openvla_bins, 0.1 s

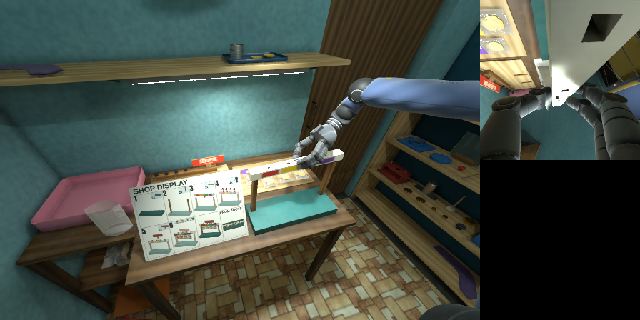R 245 0 735, -68 73 10, 30 40 -86, 26, tips 0 -24 175, 15 27 178, -15 23 177. Base. Head -11 37. Camera 745, 0 -79 -61

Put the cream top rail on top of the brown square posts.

128 129 129 128 128 128 18 128 128 128 128 128 128 128 128 128 128 128 128 128 128
